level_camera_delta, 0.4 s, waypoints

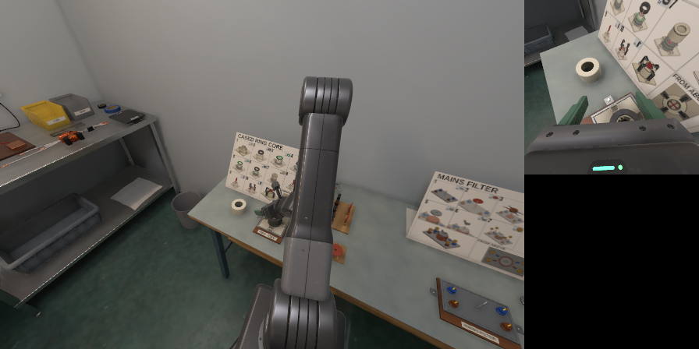R 17 697 607, -43 68 59, 81 0 59, 88. Base. Camera 790, 0 64 77, 100 0 0

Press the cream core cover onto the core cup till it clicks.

R386514552499475499500 B500500500
